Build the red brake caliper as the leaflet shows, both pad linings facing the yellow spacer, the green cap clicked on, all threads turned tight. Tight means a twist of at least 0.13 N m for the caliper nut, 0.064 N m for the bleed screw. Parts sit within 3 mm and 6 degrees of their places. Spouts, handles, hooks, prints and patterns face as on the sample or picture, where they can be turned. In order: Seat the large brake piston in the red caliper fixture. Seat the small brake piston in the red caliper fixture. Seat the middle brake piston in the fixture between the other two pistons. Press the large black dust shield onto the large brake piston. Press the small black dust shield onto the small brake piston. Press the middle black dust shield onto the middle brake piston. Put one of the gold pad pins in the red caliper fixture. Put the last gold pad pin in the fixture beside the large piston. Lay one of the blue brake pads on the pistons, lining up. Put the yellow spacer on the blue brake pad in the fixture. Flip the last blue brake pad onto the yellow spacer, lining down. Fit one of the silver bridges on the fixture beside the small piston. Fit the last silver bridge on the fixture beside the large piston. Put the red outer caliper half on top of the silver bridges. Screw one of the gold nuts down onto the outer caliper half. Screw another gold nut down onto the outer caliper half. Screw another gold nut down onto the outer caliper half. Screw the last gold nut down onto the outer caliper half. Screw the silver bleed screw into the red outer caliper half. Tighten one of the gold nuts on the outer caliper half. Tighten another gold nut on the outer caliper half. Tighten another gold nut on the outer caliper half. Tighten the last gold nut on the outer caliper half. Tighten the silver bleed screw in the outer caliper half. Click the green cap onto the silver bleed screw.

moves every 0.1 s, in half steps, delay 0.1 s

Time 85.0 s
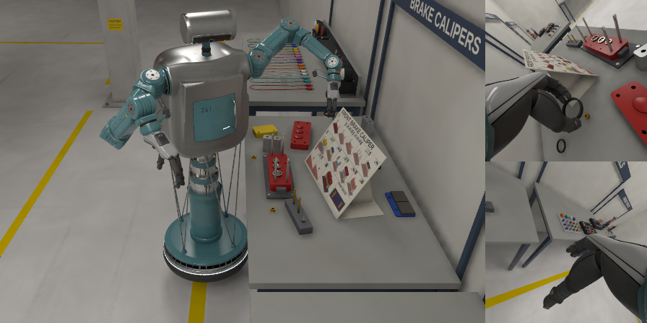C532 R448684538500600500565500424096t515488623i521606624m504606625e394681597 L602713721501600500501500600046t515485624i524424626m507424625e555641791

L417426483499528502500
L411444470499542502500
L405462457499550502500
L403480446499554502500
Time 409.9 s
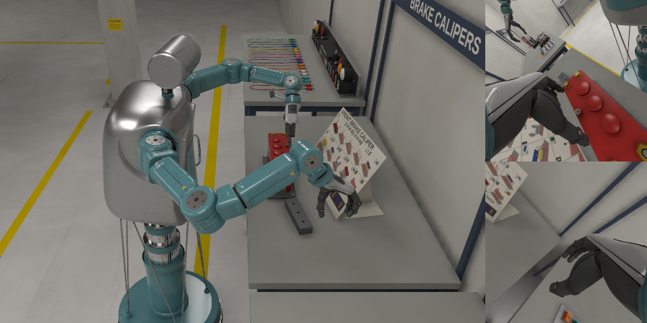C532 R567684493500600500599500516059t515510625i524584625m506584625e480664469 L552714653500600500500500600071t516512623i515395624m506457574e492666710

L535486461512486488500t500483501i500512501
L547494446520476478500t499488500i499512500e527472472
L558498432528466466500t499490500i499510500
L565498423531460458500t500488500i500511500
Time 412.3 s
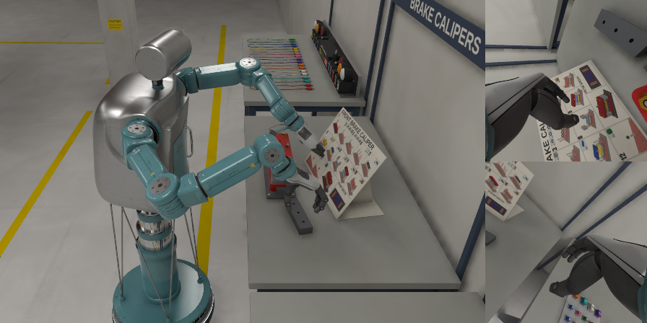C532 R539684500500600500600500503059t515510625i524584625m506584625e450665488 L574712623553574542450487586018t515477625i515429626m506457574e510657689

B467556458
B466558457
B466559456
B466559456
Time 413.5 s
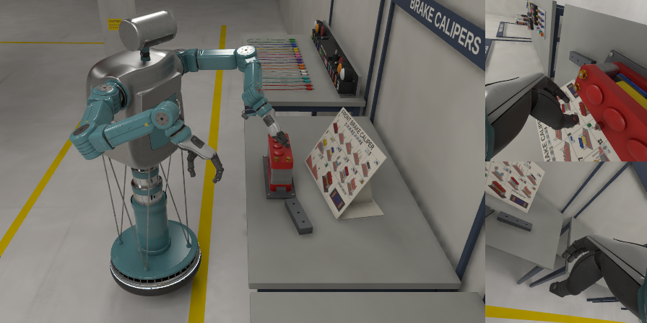C532 R472684539500600500595500469059t515510625i524584625m506584625e384665557 L546711641564574521483487598018t515477625i515429626m506457574e509657725

B492514489
B496506495
hold
hold
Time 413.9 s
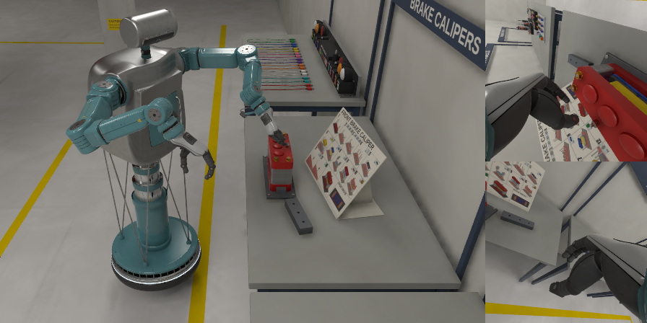C532 R469684541500600500594500467059t515510625i524584625m506584625e381665561 L545712642565574520485487598018t515477625i515429626m506457574e510657727

hold
hold
hold
hold
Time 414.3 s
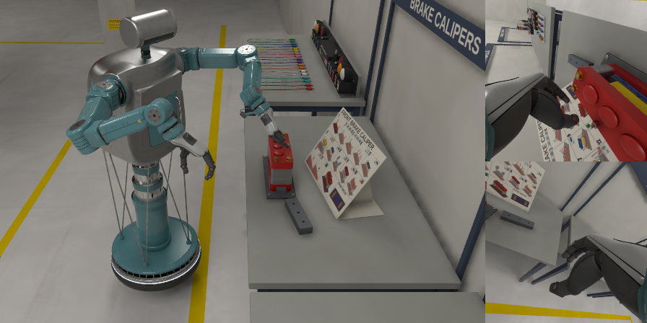C532 R469684541500600500594500467059t515510625i524584625m506584625e381665561 L545711642565574520485487598018t515477625i515429626m506457574e510657727

L503508482499496493500
L508520465496492483500
L511532447493486472500
L513534440492484465500
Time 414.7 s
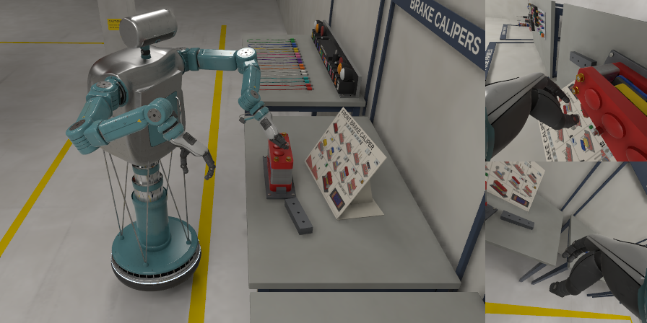C532 R469684541500600500594500467059t515510625i524584625m506584625e381665561 L547715636571567522478491597018t515477625i515429626m506457574e508661719

L510532446492488468500
L507526458492492478500
L505516478496496488500
hold
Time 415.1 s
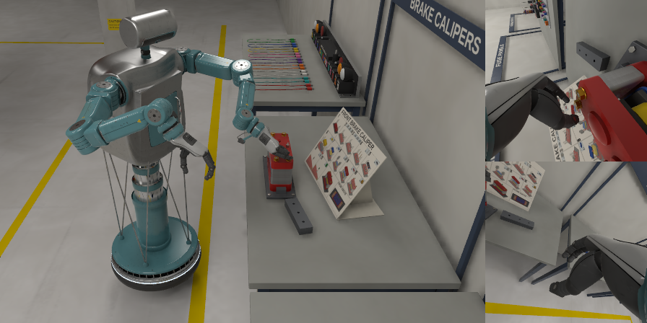C532 R469684541500600500594500467059t515510625i524584625m506584625e381665561 L549720627580555525470500595018t515477625i515429626m506457574e503668707

hold
hold
L500510500500498500500t500495500i500506500
L499520498500496500500
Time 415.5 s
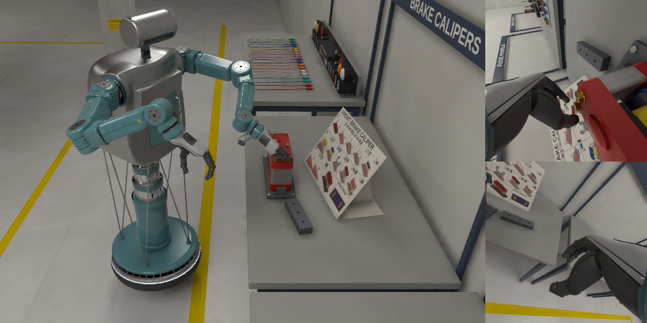C532 R469684541500600500594500467059t515510625i524584625m506584625e381665561 L549720627580555525470500595018t515477625i515429626m506457574e503669707

L499520498502496499500t500495500i500506500
L500510500t500495500i500506500
Lt500496500i500506500
L501502502t500496500i501506500
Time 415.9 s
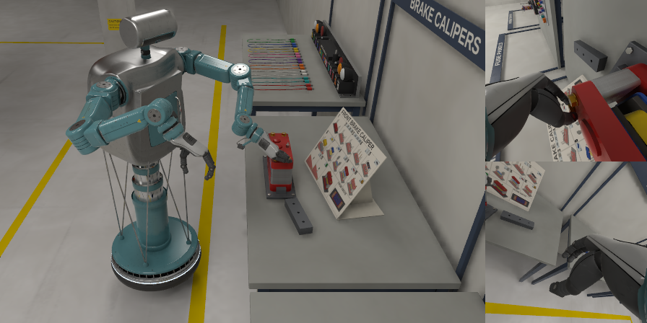C532 R469684541500600500594500467059t515510625i524584625m506584625e381665561 L549723627580554527468500595007t515470625i515438626m506457574e502671705

Lt499500500i501507500
Lt500493498i501509497
Lt502480493i503520491m500500497
Lt504467485i506531483
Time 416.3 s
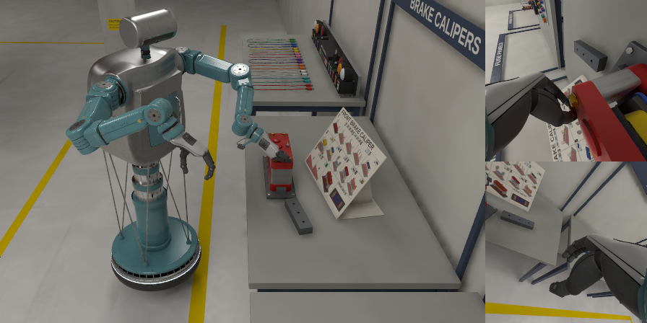C532 R469684541500600500594500467059t515510625i524584625m506584625e381665561 L549723627580554527468500595004t515468624i516441626m506457574e502671705

Lt506459478i509539476m500500497
Lt506459477i509539475m500500497
L498500501498508501500t506459477i509540474m500500497
L498500501498518501500m500500497
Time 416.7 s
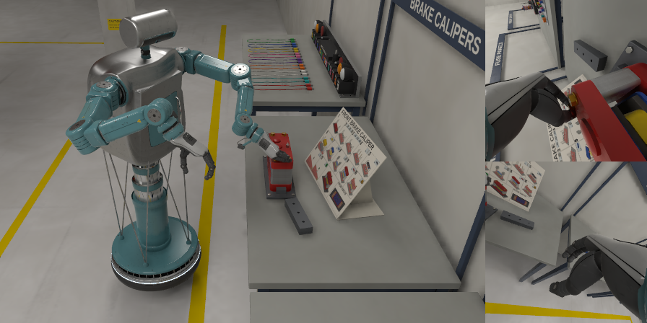C532 R469684541500600500594500467059t515510625i524584625m506584625e381665561 L549723627580554525470500595002t515466624i516442625m506456570e503671707

L498500501500526500500m500500497e517486533
L498500504502528499500
L498502504500532500500m500500497
L500502503500534500500
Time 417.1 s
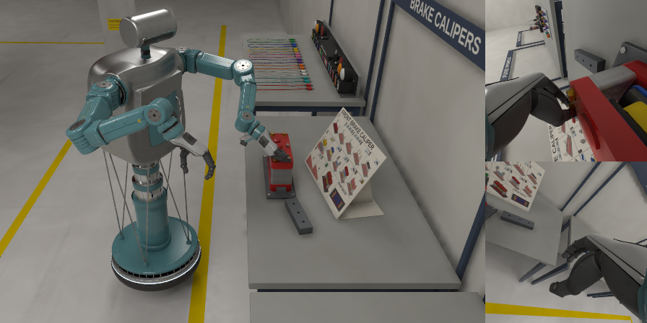C532 R469684541500600500594500467059t515510625i524584625m506584625e381664561 L549723628584554509489500599002t516466623i516441625m506456567e506669714

L500502503501534502500m500500497
L500502503501534502500
L500502503500534500500t504461479m500499497
L498502501500532500500
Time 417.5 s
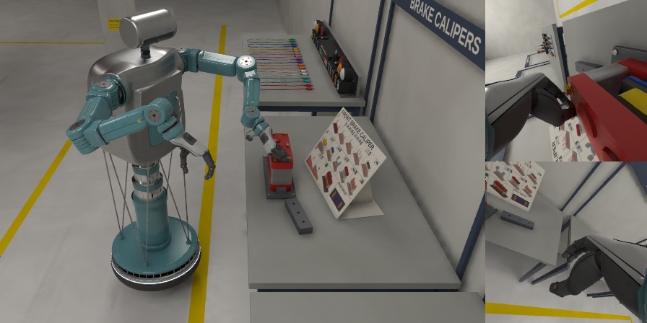C532 R469684541500600500594500467059t515510625i524584625m506584625e381664561 L549723628583554490512500599001t517464623i515440626m506456564e509667723

L500502500498530501500
L499502498498526501500t503463480i510543473
L499502498
L497502497500508500500
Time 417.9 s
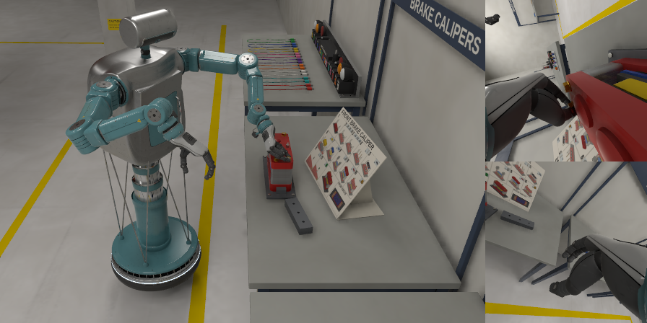C532 R469684541500600500594500467059t515510625i524584625m506584625e381664561 L549723628581554478527500596002t518464623i515439626m506455563e510667727

Lt502464480i510544471
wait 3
Lt500480492i505525489
L498500494t500501500i500501500
Li500499500
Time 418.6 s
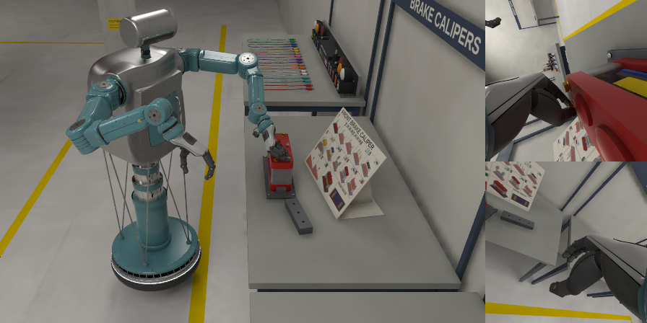C532 R469684541500600500594500467059t515510625i524584625m506584625e381664561 L549723628581554477528499596002t518464623i515439626m506455563e510666728

Lt500501500i500498500
Lt501500500i500498500
Lt501500499i500497499
Lt500507500i500492499m500501504
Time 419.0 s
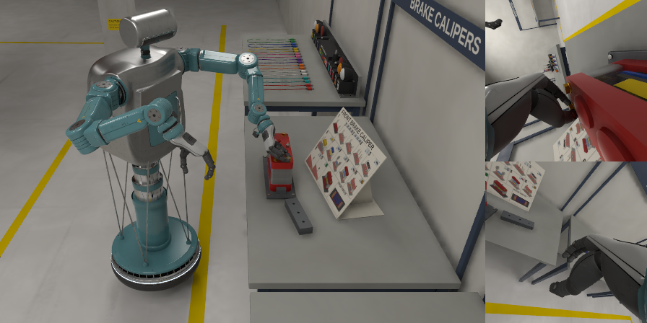C532 R469684541500600500594500467059t515510625i524584625m506584625e381664561 L549723628580554476529500596007t517468623i515437626m506455563e510666728

L502500499t499510500
L499490498500496500500t498511501m500501508
L494480499500492500500t498507501m500501507e499476493
L487480497501478502500t499501501m500500506e495476478
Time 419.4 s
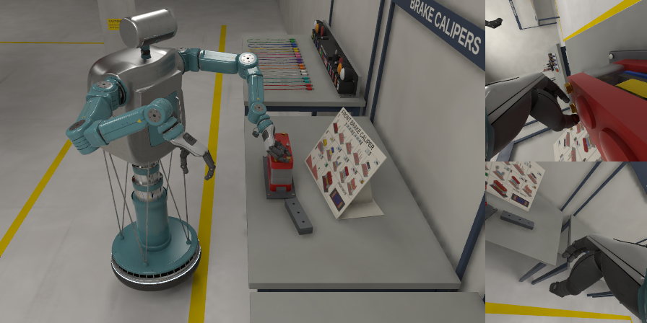C532 R469684541500600500594500467059t515510625i524584625m506584625e381665561 L548721628581554478527500596021t516479624i515429625m506457570e510664727

L479488494503464503500t499498500m500500503
L471494490502450499500m500500502
L466500489502444493500t500498500m500500502
L465502492501444489500e468514413
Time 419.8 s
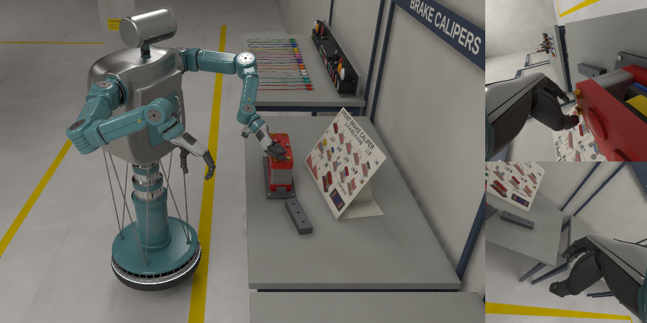C532 R469684541500600500594500467059t515510625i524584625m506584625e381664561 L544720627584555501500499600020t515478624i515429625m506457573e508663720

L468500492501448486500
L475504495501462486500
L479506496501476489500
L489504499
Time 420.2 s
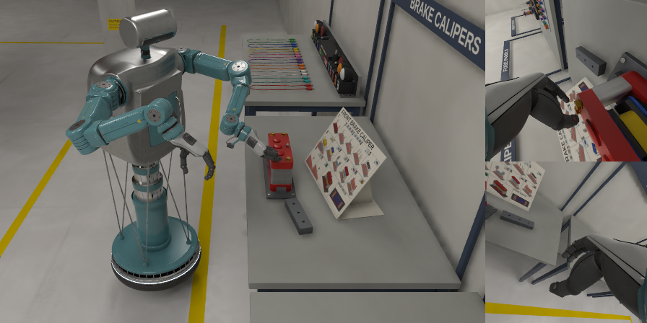C532 R469684541500600500594500467059t515510625i524584625m506584625e381665561 L538720627584547528468500595019t515477624i515429625m506457574e501667704

hold
hold
L500510500502498499500t500496500i500504500
L500520500502494499500
L500520500t500496500
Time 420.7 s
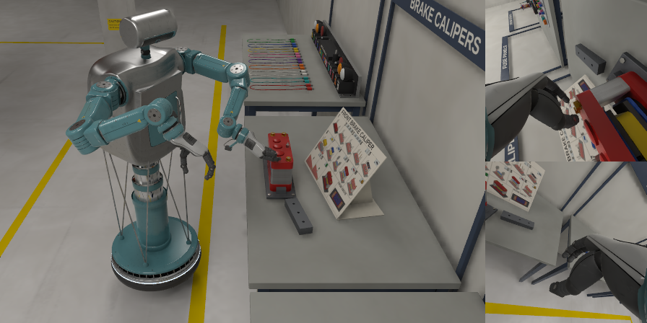C532 R469684541500600500594500467059t515510625i524584625m506584625e381665561 L537721627583545532464500593016t515475624i515431625m506457574e499670700

L500512500t500496500i500504500
Lt500496500i500504500
Lt500496500i500504500
Lt500496500i500504500
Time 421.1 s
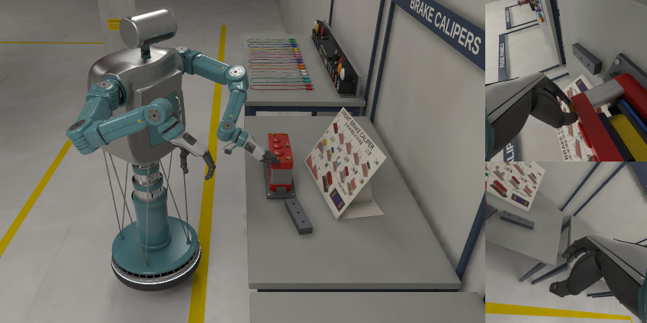C532 R469684541500600500594500467059t515510625i524584625m506584625e381665561 L537723627583545533463500593009t516470624i516435625m506457574e498671699

Lt500496500i500504500
Lt500501500i500504500
Lt500499500i500501500
Lt501487496i502512496m500500498
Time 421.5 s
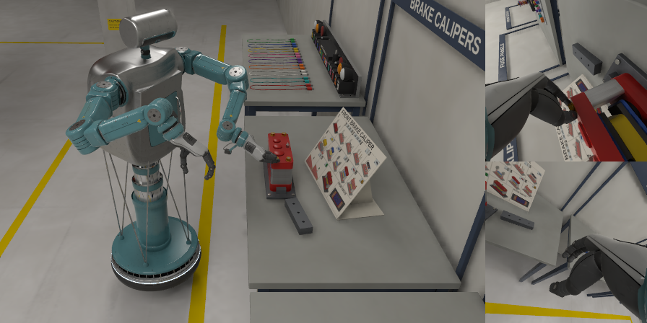C532 R469684541500600500594500467059t515510625i524584625m506584625e381665561 L537723627583545533463500593007t515469625i516438626m506457574e498671699

L500500500500502500500t503474490i504523490m500500497
L500500503500510500500t504467485i506530485
L500502503500518500500t503474490i505523490m500500497
L498502504500526500500t502481493i503517493m500500497
L498500504500530500500t502479492i504520492m500500497
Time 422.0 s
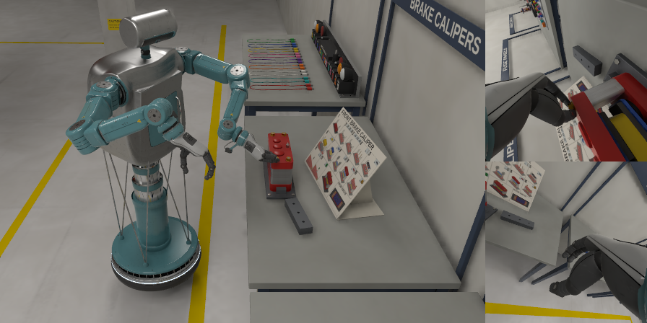C532 R469684541500600500594500467059t515510625i524584625m506584625e381665561 L537723627586545526471500596003t516466624i515440625m506457571e502670704

L499500506500534500500t503475489i505524489m500500497e524482545
L500502503500536500500t502479492i504521491m500500497
L500502503501534502500t501476490i504525489m500500497
L500502503500532503500t501480492i504521491m500500497
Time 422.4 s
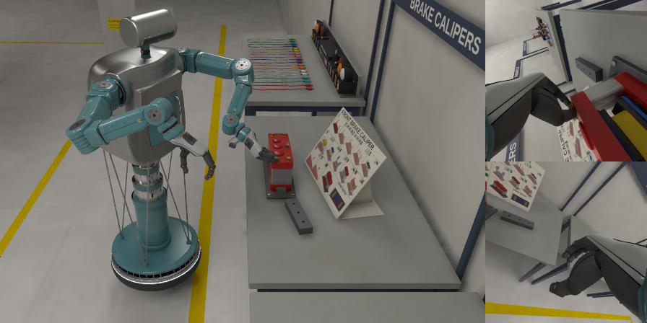C532 R469684541500600500594500467059t515510625i524584625m506584625e381664561 L537723628589545505495500600002t516466624i516440625m506456567e506666714

L500502503500530500500t501476490i504525488m500500497
L500502503500526500500t502472487i505529485m500500497
Lt502468485i506533482m500499498
L499502498500506500500t503465482i508537479
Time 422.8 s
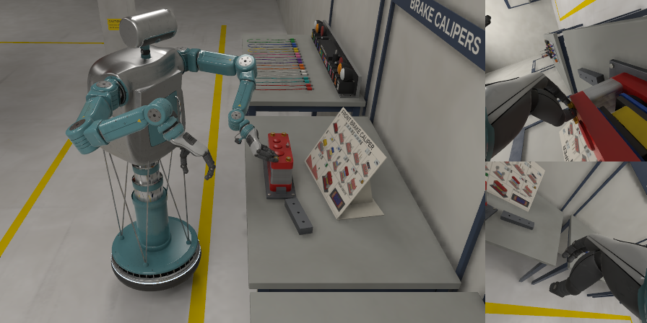C532 R469684541500600500594500467059t515510625i524584625m506584625e381664561 L537723628589545489512500599002t517465623i515439625m507456564e508666720

Lt503463479i509540475m500499499
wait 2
L499500496t501480492i504523490
Lt500501500i500501500
Lt500501500i500499500
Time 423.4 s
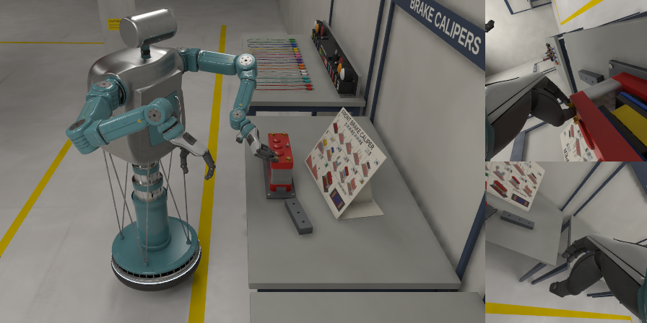C532 R469684541500600500594500467059t515510625i524584625m506584625e381664561 L537723628589545487514499599003t517465623i515438625m507455563e509666721

Lt500501500i500498500
Lt500501500i500498500
Lt500501500i500497500
Lt500508500i500493500m500499503
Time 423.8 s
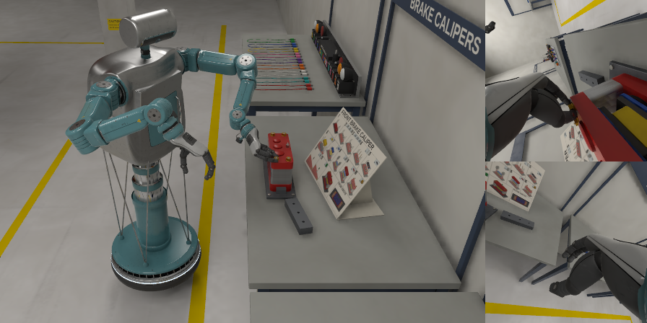C532 R469684541500600500594500467059t515510625i524584625m506584625e381664561 L537723628588545487515499599008t517468623i515436625m507455562e509666721

L501496502t499510501i500494500m500500505
L500480510t499510501m500501506e503478510
L501464523500496503500t499504501m500500506
L501454548501486504500t499500500m500500506
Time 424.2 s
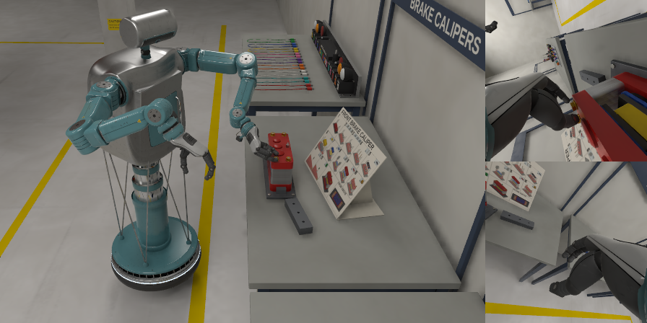C532 R469684541500600500594500467059t515510625i524584625m506584625e381665561 L537720630588545488514500599020t516478624i515430625m507456569e509662723

L499452575501476504500m500500502
L500464595501468504500m500500502e506466552
L499478604500466503500m500500502e504476549
L499494607500464500500
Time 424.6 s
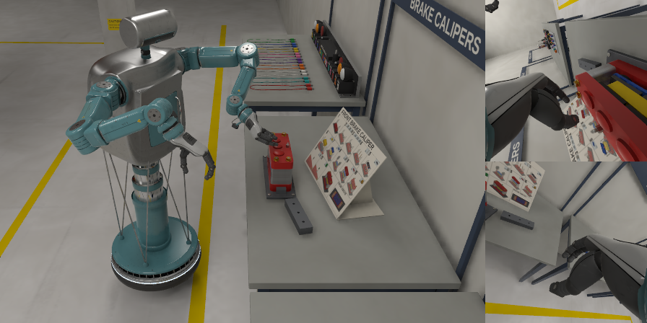C532 R469684541500600500594500467059t515510625i524584625m506584625e381665561 L537712649588548505494500600019t515477624i515430625m507456572e510655734

L500506608502462499500
L501522602502464496500m499501501
L502532594502468496500e503520529
L501536574502478496500e501522520
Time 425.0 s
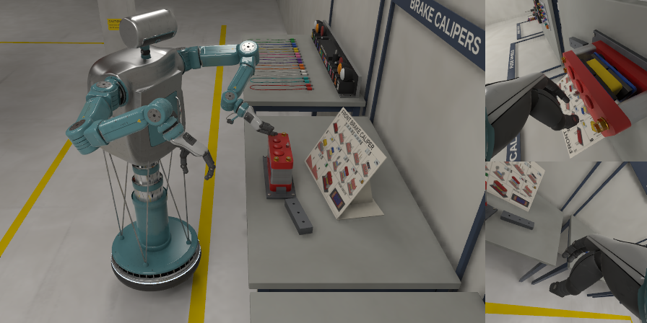C532 R469684541500600500594500467059t515510625i524584625m506584625e381665561 L537715671585546526470500596019t515477624i515430625m506456574e511658742

L499532552502488496500e501518517
L499522527
L499508508500498500500
hold
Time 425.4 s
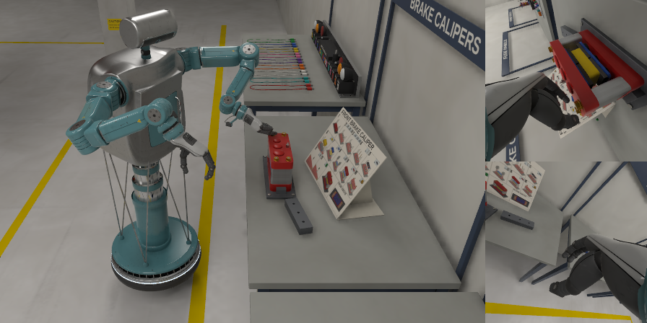C532 R469684541500600500594500467059t515510625i524584625m506584625e381665561 L536720678584545531465500594019t515477624i515430626m506456574e511661745

L500500500
hold
L502508499500496500500t500496500i500505500
L502518499500492500500
L502522499500490500500t500496500i500505500
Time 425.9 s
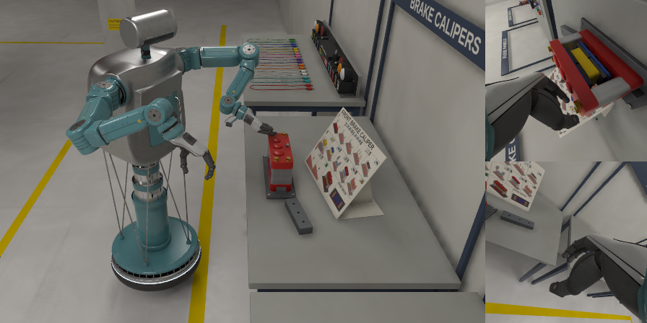C532 R469684541500600500594500467059t515510625i524584625m506584625e381665561 L536721678583545533463500593016t515475624i515431626m506457574e511662743

L502514499t500496500i500506500
L500508497t500496500i500505500
L500502500i500506500
L500500500t500496500i500506500
